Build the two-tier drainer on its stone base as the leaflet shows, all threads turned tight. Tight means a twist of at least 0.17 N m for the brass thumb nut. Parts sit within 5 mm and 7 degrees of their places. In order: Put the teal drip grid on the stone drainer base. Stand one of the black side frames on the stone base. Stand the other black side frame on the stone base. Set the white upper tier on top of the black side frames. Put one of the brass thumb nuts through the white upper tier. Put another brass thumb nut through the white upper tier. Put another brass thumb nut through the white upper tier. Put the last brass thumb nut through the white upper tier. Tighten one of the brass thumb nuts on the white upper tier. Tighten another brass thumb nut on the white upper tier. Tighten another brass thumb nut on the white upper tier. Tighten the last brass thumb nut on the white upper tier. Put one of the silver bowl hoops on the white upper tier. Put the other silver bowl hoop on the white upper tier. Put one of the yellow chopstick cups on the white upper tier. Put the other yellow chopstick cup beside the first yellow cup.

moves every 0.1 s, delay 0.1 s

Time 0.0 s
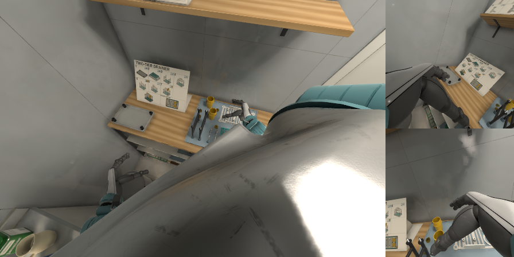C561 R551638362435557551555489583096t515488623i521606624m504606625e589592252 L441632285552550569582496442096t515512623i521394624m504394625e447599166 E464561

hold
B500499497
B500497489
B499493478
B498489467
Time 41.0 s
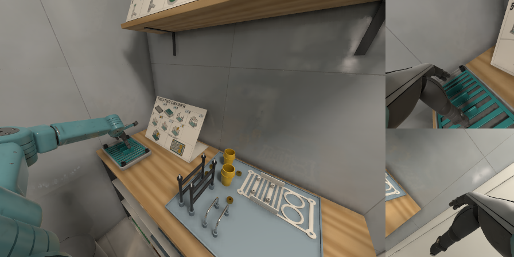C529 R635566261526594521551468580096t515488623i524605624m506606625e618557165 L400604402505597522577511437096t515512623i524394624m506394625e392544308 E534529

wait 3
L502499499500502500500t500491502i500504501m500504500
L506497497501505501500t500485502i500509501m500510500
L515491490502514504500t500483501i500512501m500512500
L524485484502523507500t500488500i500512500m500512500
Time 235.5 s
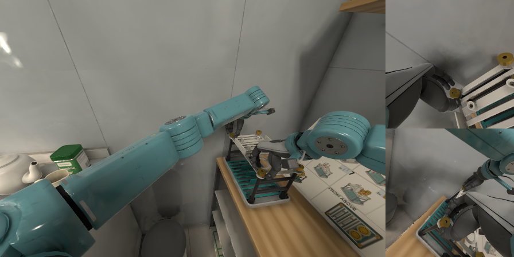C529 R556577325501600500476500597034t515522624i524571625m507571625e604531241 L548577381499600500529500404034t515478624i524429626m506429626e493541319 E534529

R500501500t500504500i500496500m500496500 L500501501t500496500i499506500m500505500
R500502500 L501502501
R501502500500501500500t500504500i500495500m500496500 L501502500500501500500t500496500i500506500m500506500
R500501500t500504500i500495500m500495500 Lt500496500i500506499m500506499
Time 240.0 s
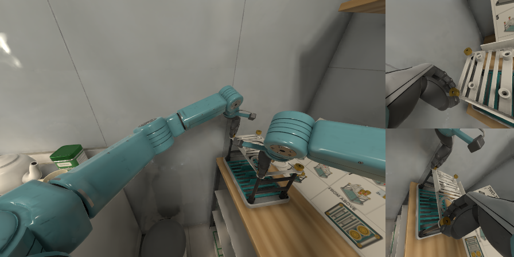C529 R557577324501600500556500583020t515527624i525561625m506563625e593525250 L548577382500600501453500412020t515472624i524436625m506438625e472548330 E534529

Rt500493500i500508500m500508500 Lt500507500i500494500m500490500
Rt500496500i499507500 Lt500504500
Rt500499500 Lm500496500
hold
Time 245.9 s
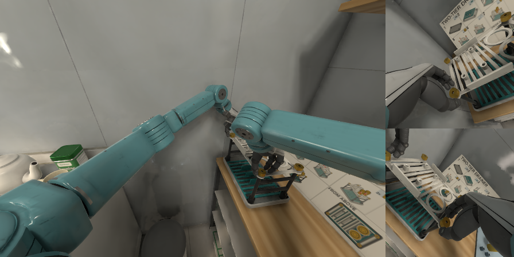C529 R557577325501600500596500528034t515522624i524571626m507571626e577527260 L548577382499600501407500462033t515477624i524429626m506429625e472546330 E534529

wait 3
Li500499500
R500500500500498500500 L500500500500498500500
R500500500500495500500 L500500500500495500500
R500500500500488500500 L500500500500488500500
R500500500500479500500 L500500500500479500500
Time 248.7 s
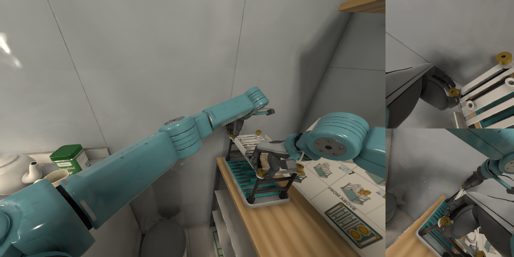C529 R556577324501600500477500597023t515527624i524564626m507565625e604534242 L548578381500600500528501404022t515472624i524436626m506435626e492542320 E534529

R500500500500501500500t500499500i500499499m500496500 L500500500500502500500t500501500i500501500m500505500
R501500500500506500500t500501500i500498499m499500500 L500500500500507500500t500498499i500503499m500501499e490500507
R500500500500511500500t501512497i499493498m499496498 L500500500500511500500t501487496i499508497m500505497
R500500500500513500500t502523493i498488496m499492496 L500500499500514500500t502476492i498513495m500509495
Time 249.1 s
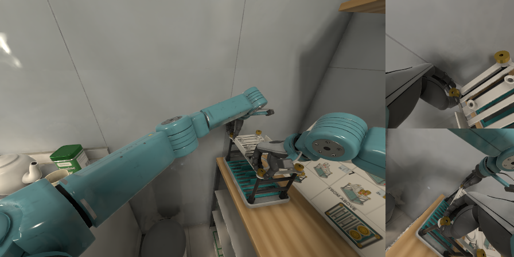C529 R557578324501600500483500599020t515527625i524562625m506562625e604533242 L548578382500600501521501402019t515473624i524438626m506439625e490542321 E534529

R500500500500513500500t504529489i497484495m499488494 L500500499500514500500t503470489i497516494m500512494
R501500500500513500500 L500500500499514500500t503472490
R501500500500513500500t506528490m500488495 L501500500499514500500t501473490
R501500500500513500500e495493504 L501500500500515500500
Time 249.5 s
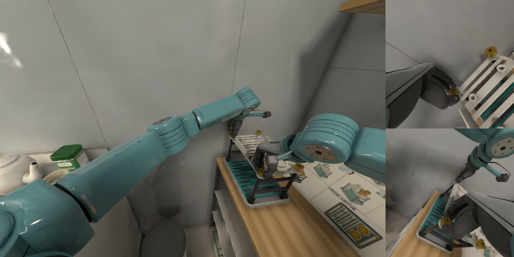C529 R557578324501600500502500600015t511530624i524559626m505561624e603532243 L548578382499600500501500400015t518470624i525438626m506440625e484544325 E534529

R501500500500513500500t509528489m500487494 L501500500500515500500m499511495
R500500500500513500500 L501500500500515500500
R500500500500513500500 L501500500500515500500
R500500500500513500500 L501500500500514499500t495473489i497517494m500509496
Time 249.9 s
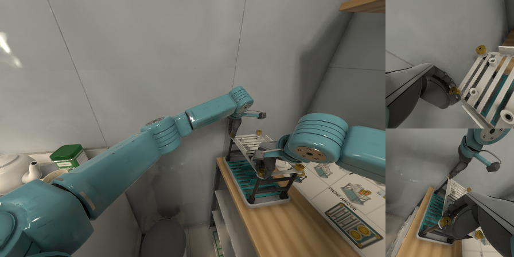C529 R556577324500600500521500598015t509530624i524559626m507561625e601529245 L547578382499600501480501402014t521469624i524438626m505442624e478546328 E534529

R500500500500513500500t512528490i497485494 L501500499500513499500
L501500499500509500500
Rt515527490 Lt491474489
R500500500500501500500
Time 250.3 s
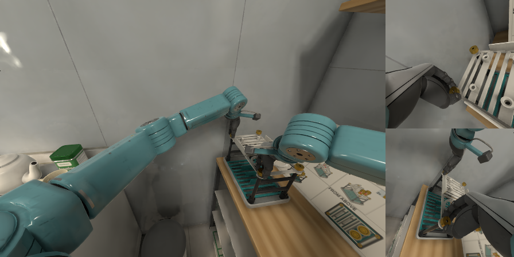C529 R557577324501600500534500594014t509531623i525559626m506560625e599529247 L547578382499600501466501406014t522469624i525437626m505442624e474547329 E534529

hold
Rt516528489i495485494 Lt489474490
hold
R499500500499501500500 L502500499499502500500
R499500500499502500500 L502500499499503500500t488474489m501508496
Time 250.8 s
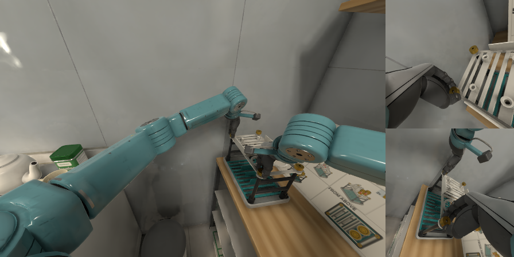C529 R557577324501600500534499594014t510530624i524560626m506560624e598529247 L547578382499600501466501406014t522469624i525437626m505442624e474547329 E534529

Rt517528488
hold
R500500500 Lt487474489
Rt507528489i497484493
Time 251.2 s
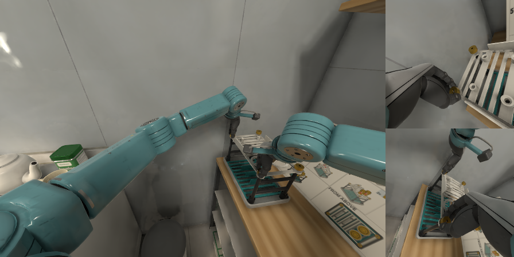C529 R557577324501600500536500593015t519530624i524560626m506560625e598528247 L547578382499600500464500407014t522469624i525437626m506442625e474547329 E534529

R500500500500501500500 L502500499500502499500t486474488m500508496
R500500500500504500500 L502500499500504499500
R500500500500506500500 L502500499500506499500
Rt506528489 L502500499499505500500t502478492i496520493m500509496
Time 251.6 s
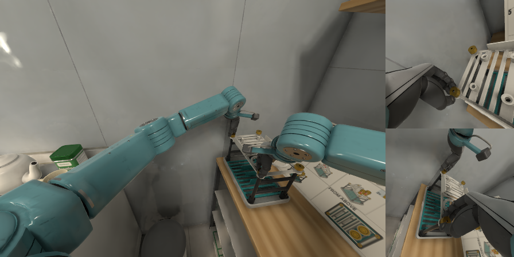C529 R557577324501600500537500593015t519530624i525559625m506560625e598528247 L547578382499600501463501407010t507465622i525438626m506443624e473547329 E534529

Lt514487497i496517494m500509496
hold
Lt514489497i497517494m499511495
Lt513491498m499511496
L502501495t512498501i498513496m499508497
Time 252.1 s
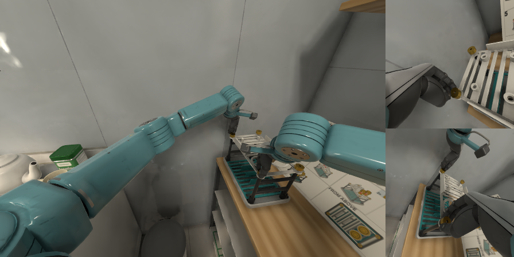C529 R556577324501600500540500592015t518529624i525559625m506560624e597528248 L547577382500600501459501409000t504451618i524441626m507444624e473547329 E534529

Rt506529489m499488495 Lt511502503i497510497m499506498
L503500495t511505503i497509497m499504498
L503500495t510507504i497508498
L502498495t510508504i498507498m500503499
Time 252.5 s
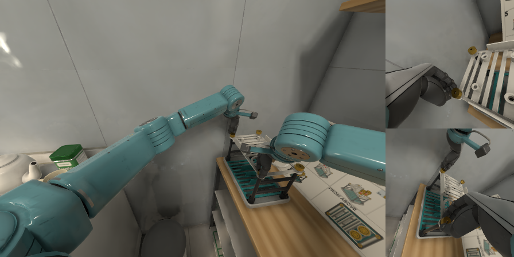C529 R556577324501600500540500592015t517529624i525558625m505560625e597528248 L547577383499600501459501409000t505452619i525441626m507443625e473547329 E534529

L502495494t510509504m500502499
L502493495t510509504i498506498
L502494496t508508504i498507498
Rt506529489i497486495 L503495496
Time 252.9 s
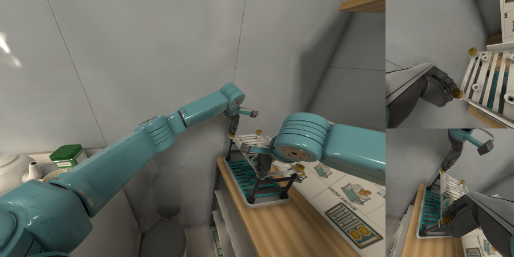C529 R556577324501600499540500592015t517529624i524558625m505560625e597528248 L547575382499600501459500409001t507458621i525440627m507444625e473546329 E534529

Lt507504502i499505498
R500500500500501500500 L502499498m500501499
Li500502499
Rt504522493i497489496m500491496
Rt501508498i499496499m500497499 Lt500504500i500498500m500497500
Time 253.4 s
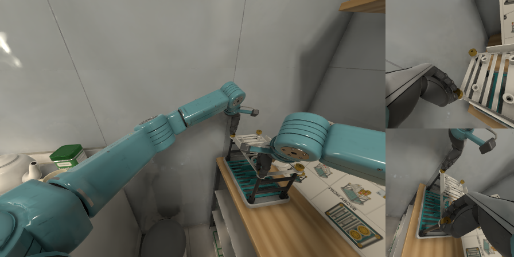C529 R556577324501600500541500591014t516530624i525558625m505560625e597528248 L547574382499600501459500409005t515464624i524444626m507443625e474546329 E534529

R501500500t500499500i500500499m500501500 L500500500500499500500t500509501i500490501m500490501
R501499500t500498500i500501500 L499499500t500513500i500485500m500486500
R501498500500500500500t500498500i500502500m500502500 Li500487500m500488500
Rt501498500i500502500m500502500 L500498500500499500500
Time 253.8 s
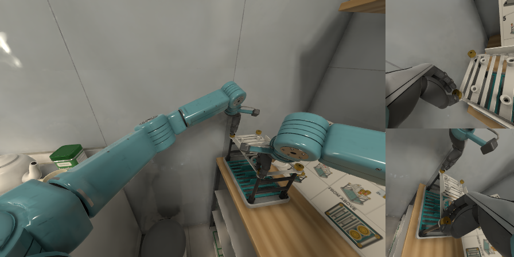C529 R556577324501600500541500591018t516528625i526560625m505562625e597528248 L548574381500600500459500409020t515471625i524437626m507436625e474545329 E534529

Rt500495500i500507500m500505500
R500500500500499500500t500493500i499511500m500508500
Rt499496500i499509500m501507500
Rt499499500i499505500 L500500500500499500500
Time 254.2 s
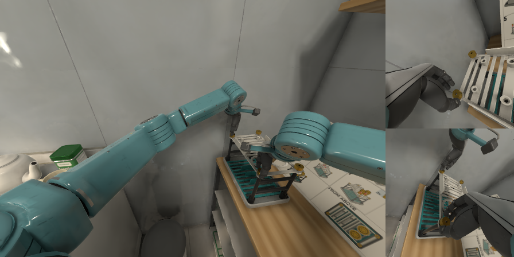C529 R557577324501600500540500592028t516523625i525567626m505567625e597528248 L548573381500600500459500409033t515477624i524429626m507429625e474545329 E534529

Ri499501500
hold
R500500500500499500500
hold
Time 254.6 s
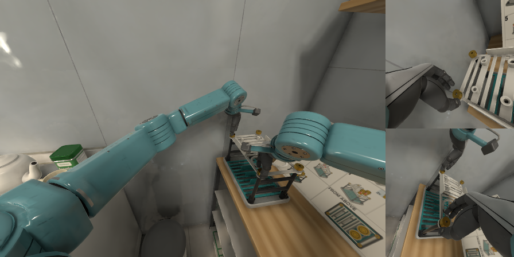C529 R557577324501600500540500592034t515522625i524571626m506571625e597528248 L548573381500600500460500408033t515477624i524429626m507429625e474545329 E534529

hold
L500500500500499500500
hold
hold
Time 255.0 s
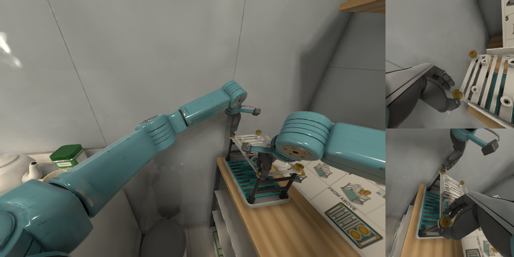C529 R557577324501600500539500592034t515522625i524571626m506571625e597528248 L548573381500600500461500408033t515477624i524429626m507429625e474545329 E534529

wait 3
L500503500
L500505500
L499506501e497500501
L499506501
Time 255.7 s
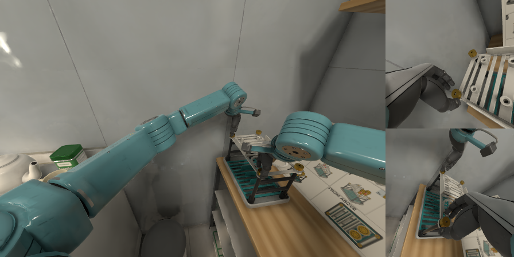C529 R557577324501600500539500592034t515522625i524571626m506571625e597528248 L548574381500600500461500408033t515477624i524429626m507429625e474546329 E534529

L500505500
L501505499
L500503500
hold
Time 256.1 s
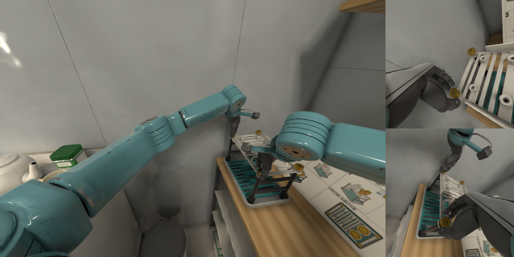C529 R557577324501600500539500592034t515522625i524571626m506571625e597528248 L548577381500600500461500408033t515477624i524429626m507429625e473546329 E534529

L500500500
hold
Rt500504500i500496500m500497500 Lt500498500i500503500m500503500
R500501500t500506500i500494500m500495500 L500502500t500495500i500506500m500505500
R500502500i500494500 L500502500500501500500
Rt500505500i500494500m500495500 L500502500i500506500m500505500
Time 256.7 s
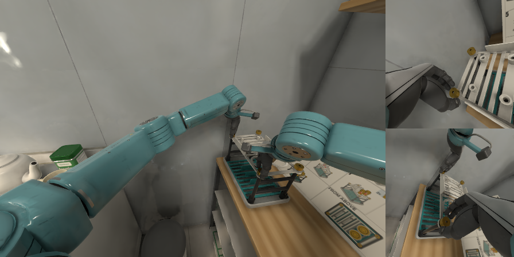C529 R557577324501600500539500592028t515525625i524568626m506569625e597528248 L548577381500600500461500408029t515476624i524431626m507431625e473546329 E534529

R500501500500501500500t500505500i500494500m500495500 Lt500497500i500506500m500505500
Rt499500500i500494500m500495500 L500500500t500497500i500506500m500505500
Rt500499500i500493500m500495500 L500500500500501500500i500501499m500505500
R501500500i500499499m500495500 Lt500502500m500505500
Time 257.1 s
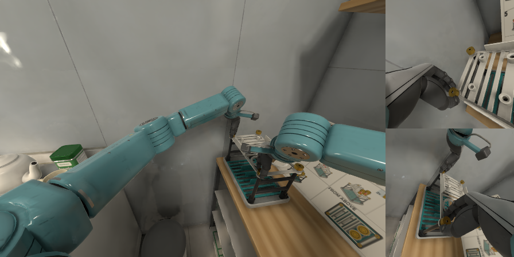C529 R557577324501600500540500592019t515528625i524562626m506563625e597528248 L548578382500600500460500408020t515472624i524437626m507437625e473547330 E534529

R500500499500502500500t500507498i499496498m500498499 L500500500500502500500t500494499i499506499m500502499
R500500499500507500500t501520494i498491496m500494496 L500500500500506500500t502482495i498512497m499507496
R500500500500511500500t503530489i497485495m500489494e492495505 L500500499500511500500t502477493i498514496m499509495
R500500500500514500500i497484494m499488494 L500500499500514500500
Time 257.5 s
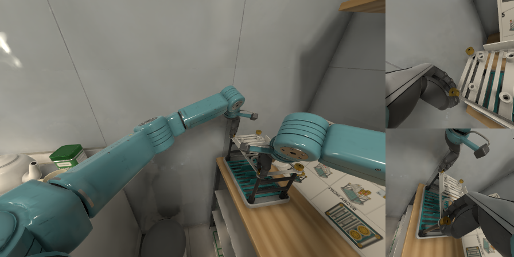C529 R556577324501600500544500590017t515529624i524561625m506561625e596528248 L548578382500600500456500410017t515471624i524438626m507439625e472547330 E534529

R500499500500514500500t504522493i497488496m499491496 L500500500500514500500t502478492i497514495m500509496
R501499500500514500500t505525491i497487495m499489495 L500500500500514500500t502477492i497515495m500510496
R501499500500515500500t507528490i497486495m500487494 L500500500500514500500t501475490i496516494m500511495
R501500499500515500500t509531488i497485494m500486493 L500500499500515500500t500472488i496518493m499512494
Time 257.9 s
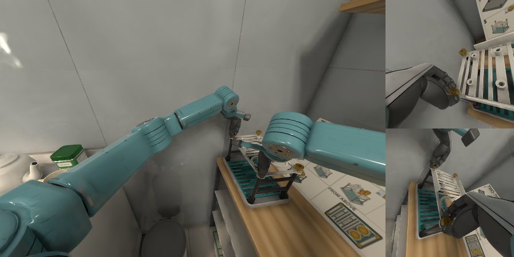C529 R557578325500600500561500580015t511530624i524559625m506561625e592527251 L548578382500600501439500421015t518469624i525439626m506440624e470548330 E534529

R501500499500514500500m499485493 L500500499499515500500
R501500499500514500500t511531488 L500500499499514500500t497472489
R501500499500515500500t513530488 L501500499500514500500i497519493
R501500499500515500500 L501500499500515500500
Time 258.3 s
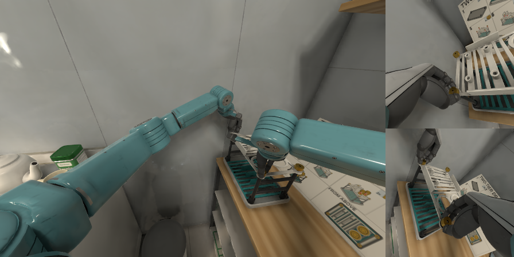C529 R557578325500600500574500568014t509530624i526557625m507562625e588527254 L548578382500600500425500433014t520468624i524438626m505441624e469548330 E534529

R501499499500514500500e487496507 L501499499500514500500t494473488m501510495
R500499500500509500500t515530488i495484494 L501499498500509500500
L501499498
Lt491473488i495520492
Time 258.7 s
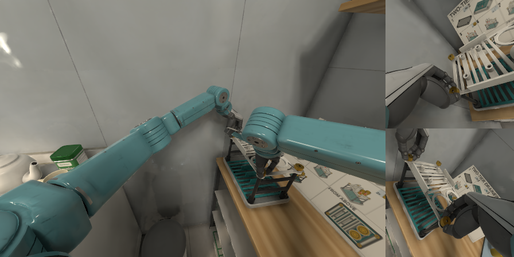C529 R557578324500600500586500552013t509531623i526558625m505559624e584527256 L548578382500600501414500448013t522468624i525437626m505442624e470548330 E534529

Rt516530488i495483493
Rt513523492i496487495m500491496 Lt493480493i497516495m500507497
Rt505508499i498496499m500497499 Lt497493498i500506499m500503499
Rt500499500i500501500m500501500 Lt500501500i501500500m500499500
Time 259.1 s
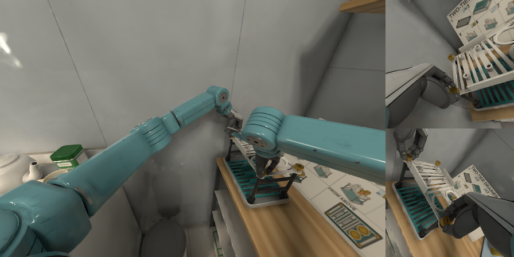C529 R557578324500600500586500550013t509531624i526559626m505559624e584527257 L548578382500600501414500449014t522468623i524437626m505442624e470548330 E534529

R499499501t500499500i500501500m500501500 L501499498t500501500i501499500m500498500
R499498500t501499500i500502500m500502500 L501498498499500500500t500502500i500498500m500497500
R500498500500499500500t501499500i500502500m500502500 L501497499t499502500i500498500m500497500
Rt502496500i500507500m500506500 Lt498506500i500494499m501494500
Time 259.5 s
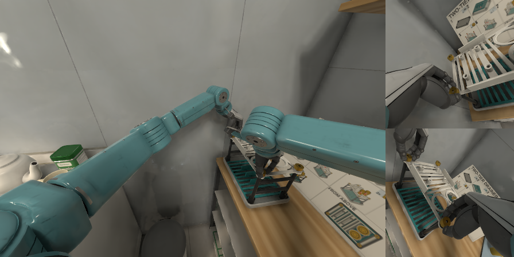C529 R557577324500600500586500550018t508528624i526561626m505561625e583526257 L548578382500600501414500450018t523470624i525435627m505439625e470548330 E534529

Rt505492500i499511500m500510500 Lt496508500i499493499m501490500
Rt506493500i499509499m501508500 L500500500500499500500t495506500i499495499m502491500
Rt505497500i498505499 Lt495503501m501495501
Rt502501500
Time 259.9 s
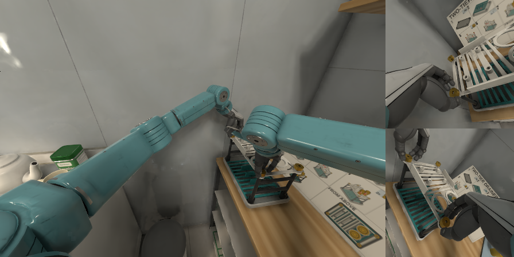C529 R557577324500600500586500551033t512522624i525570626m506570625e584526257 L548577382500600500414500449033t519477624i524429626m506430625e470547330 E534529

Rt501502500i499500500
Lt499499500i500501500
Rt501499500i500501500m500501500 Lt499501500i500499500m500499500
hold
R500499500
R500498500 L500499500
R500494499 L499496499
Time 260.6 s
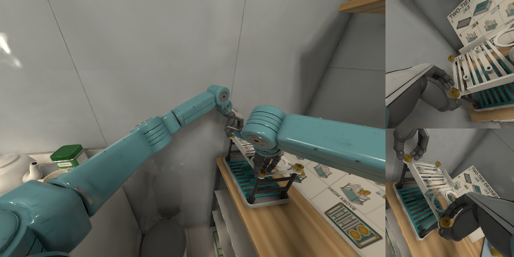C529 R557577324500600500586500551036t515521624i524572625m506572625e584526257 L548577382500600500414500449036t516479625i524428626m506428626e470547330 E534529

R503485496502498499500 L497488498501498499500
R508476491506497498500 L493481496502495497500
R517471482511494496500 L485478492505489494500
R525470473515491495500 L477480487507483491500
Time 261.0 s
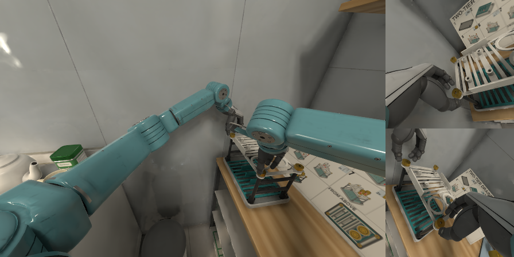C529 R558573323501600502585498553036t515521624i524572625m506572625e587523254 L547574381501600501415501447036t516479625i524427626m506427626e467547331 E534529

R533469465515489494500 L472481484509480489500e450508505
R541469458512488493500e549487440 L470481481510478489500e471503503
R546472453507486492500e546491430 L475485483509482490500e467504500
R549476451501486491500e539498426 L485492489506489493500
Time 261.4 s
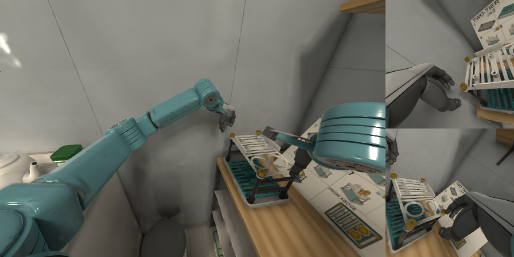C529 R572558310508596525575477563036t515521624i524572625m506572625e606518234 L536564375513598517436521426036t516479625i524427626m506427626e449551333 E534529

R548481453498487491500e532506424 L493498496502495497500
R546485456499489492500e523513427
R535491465500491494500e514515441
R521495480500495496500e507509463
